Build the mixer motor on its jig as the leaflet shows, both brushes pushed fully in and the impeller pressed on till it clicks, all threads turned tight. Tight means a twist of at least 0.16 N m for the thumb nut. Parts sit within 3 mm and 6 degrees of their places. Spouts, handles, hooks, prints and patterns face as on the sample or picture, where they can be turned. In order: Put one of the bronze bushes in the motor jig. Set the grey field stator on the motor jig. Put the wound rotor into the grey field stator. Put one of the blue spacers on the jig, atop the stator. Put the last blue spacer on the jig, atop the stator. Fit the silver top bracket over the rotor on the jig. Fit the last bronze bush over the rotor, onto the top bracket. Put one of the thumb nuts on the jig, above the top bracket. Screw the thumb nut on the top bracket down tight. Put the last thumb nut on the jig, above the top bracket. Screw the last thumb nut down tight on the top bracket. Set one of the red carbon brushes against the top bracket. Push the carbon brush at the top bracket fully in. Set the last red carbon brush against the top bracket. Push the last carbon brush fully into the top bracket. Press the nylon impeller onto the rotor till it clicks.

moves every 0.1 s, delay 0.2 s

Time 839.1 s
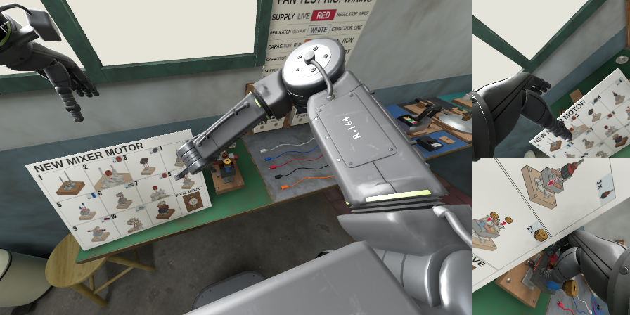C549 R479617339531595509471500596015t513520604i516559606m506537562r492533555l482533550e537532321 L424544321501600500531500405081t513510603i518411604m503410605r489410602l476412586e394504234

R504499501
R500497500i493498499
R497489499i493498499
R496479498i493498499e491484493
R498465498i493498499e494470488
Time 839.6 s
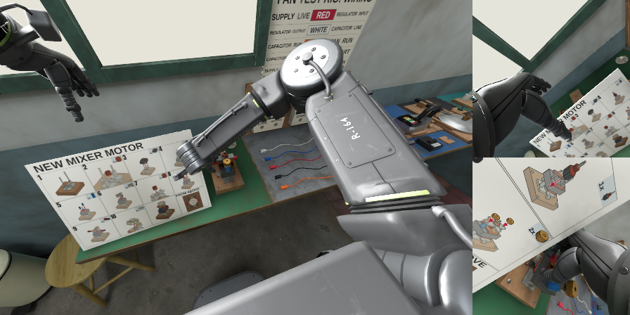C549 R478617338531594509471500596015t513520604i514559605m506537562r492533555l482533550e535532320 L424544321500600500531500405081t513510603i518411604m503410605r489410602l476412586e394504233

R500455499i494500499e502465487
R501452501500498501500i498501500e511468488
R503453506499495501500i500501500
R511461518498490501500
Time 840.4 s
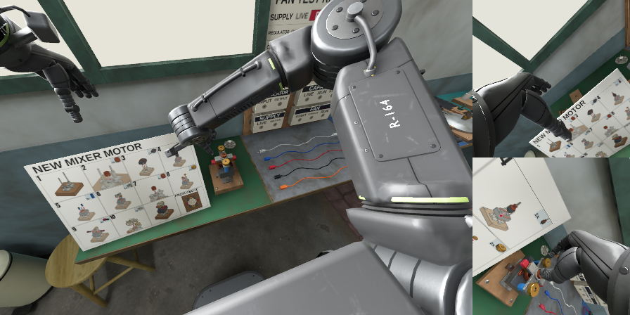C549 R481593347528595511459502591015t513520604i512559605m506537562r492533555l482533550e547518316 L424544321500600500531500405081t513510603i518411604m503410605r489410602l476412586e392505233

R531493556499480505500
R525495544500484504500
R518497530501488503500
R511498516
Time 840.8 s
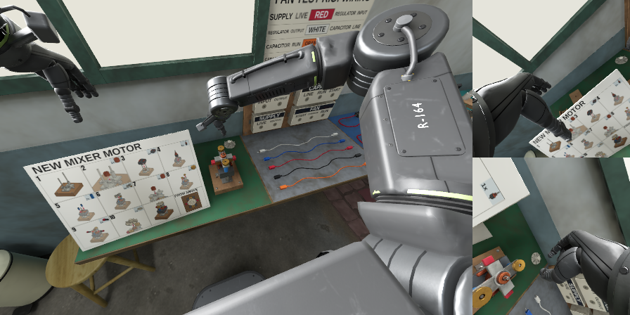C549 R489591363521597513441502581015t513520604i513558605m506537562r492533555l482533550e563524317 L424544321500600500531500405081t513510603i518411604m503410605r489410602l476412586e392505233

R505499507
hold
hold
hold
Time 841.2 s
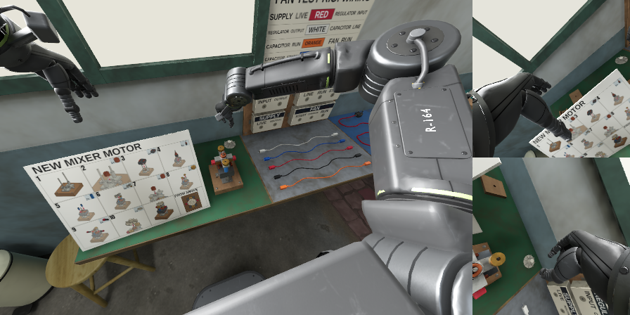C549 R492590369518597515435500576015t513520604i513558605m506537562r492533555l482533550e567526317 L424544321500600500531500405081t513510603i518411604m503410605r489410602l476412586e392505233

hold
B501496500
B506484500
B511469499
B515458499
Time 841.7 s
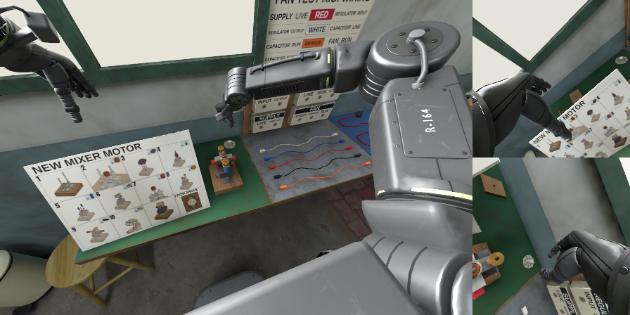C549 R493590370518597516435500576015t513520604i513558605m506537562r492533555l482533550e569526319 L424544321501600500531500405081t513510603i518411604m503410605r489410602l476412586e394505235

B517454499
B516457499
B511468499
B505484500
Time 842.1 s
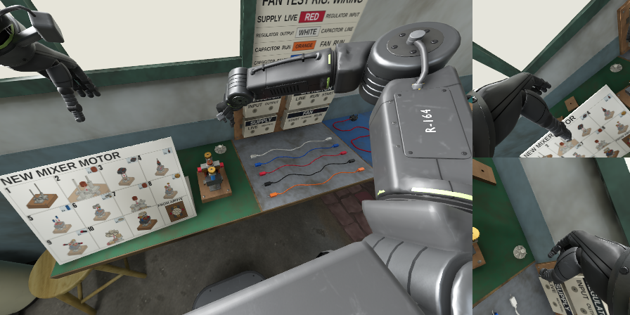C549 R492591370518597515435500576015t513520604i513558605m506537562r492533555l482533550e568526318 L424544321500600499531500405081t513510603i518411604m503410605r489410602l476412586e393505234

hold
hold
hold
hold
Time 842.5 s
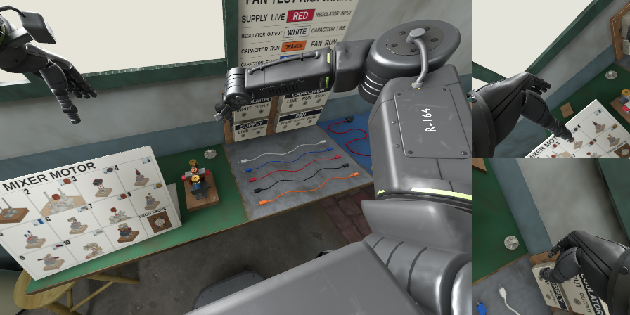C549 R491590369518597516435500576015t513520604i513558605m506537562r492533555l482533550e566526317 L423543320500600500531500405081t513510603i518411604m503410605r489410602l476412586e391505232

hold
hold
hold
hold
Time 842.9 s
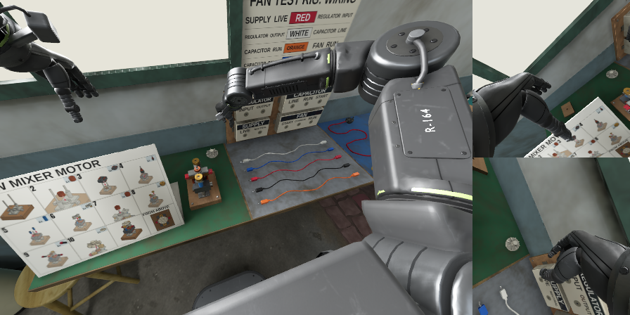C549 R492590369518597515435500576015t513520604i513558605m506537562r492533555l482533550e566526317 L424544321500600500531500405081t513510603i518411604m503410605r489410602l476412586e391505233

hold
hold
hold
Ri500501500
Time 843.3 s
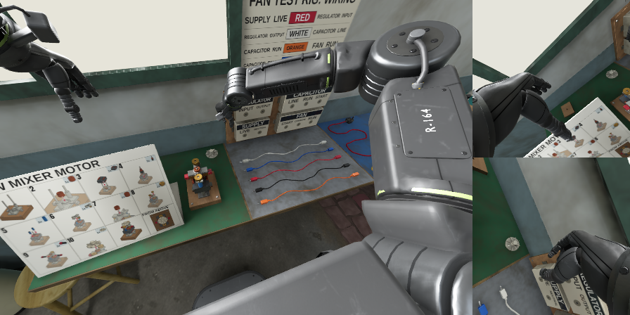C549 R492590369518597516435500576015t513520604i513558605m506537562r492533555l482533550e567526318 L424544321500600500531500405081t513510603i518411604m503410605r489410602l476412586e392505233

Rt500495501i500506501m499500505
Rt499485502i500515502m498506523
Rt500476500i503524500m498524537
Rt500475498i506523498m499550535
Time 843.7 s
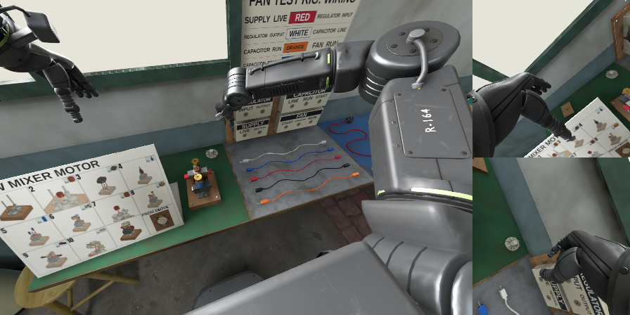C549 R492590369518597516435500576019t513517605i513562606m505536566r492533555l482533550e567526317 L424544321500600500531500405081t513510603i518411604m503410605r489410602l476412586e392505233

Ri505515497m499545520
Ri504507498m503528504
Rt500497499m502512499
Rm502505500
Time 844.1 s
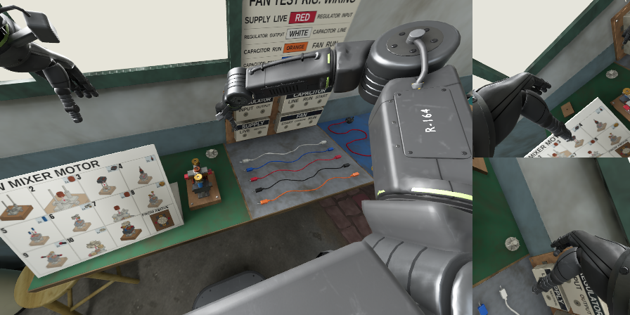C549 R492590369518597516435500576081t513491604i518587605m503583606r492533555l482533550e567526317 L424544321500600500531500405081t513510603i518411604m503410605r489410602l476412586e392505233

hold
R499501500t500508501i501496500m500493500 Le499496502
R497506501499499501500t500514501i500491500m500488500
R492516504498498502500t500515501i500490500m500488500
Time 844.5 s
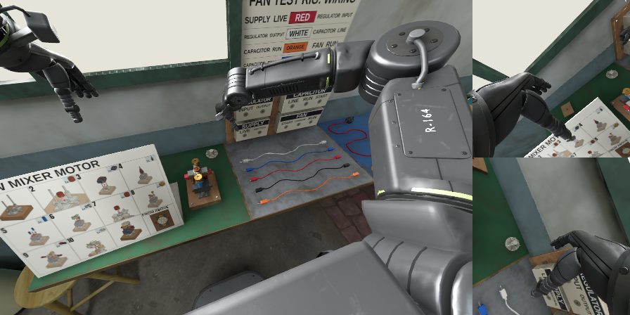C549 R492590369518597516435500576081t513490603i519587605m506590605r492533555l482533550e567526318 L424544321500600500531500405081t513510603i518411604m503410605r489410602l476412586e392505233

R485530509497497504500t500512500m500488500
R478542515496495506500t500512500i500492499m500488500
R474552519495494507500t500512500i500489500m500488500e472537515
R470557521494494507500t500506500i500489500m500490500e466542514
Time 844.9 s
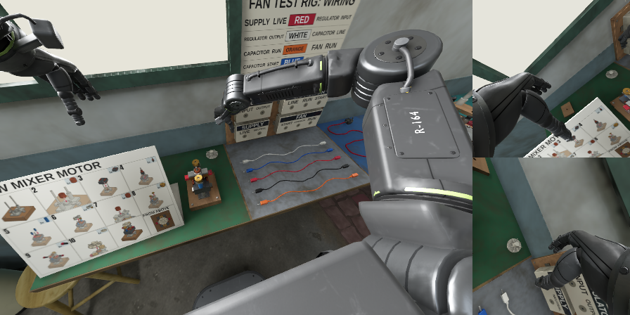C549 R489598372515598514433500575055t513507605i520575606m505574605r492533555l482533550e563532321 L424545321500600500531500405081t513510603i518411604m503410605r489410602l476412586e391505233

R468559522493494507500t500504500i500495500m500495500e463548511
R468559521493494507500t500499500i500498500m500499500e460553508
R469557519494494507500t500504499i500498499m500498499
R474551515495494507500t500499500i500499500m500499500
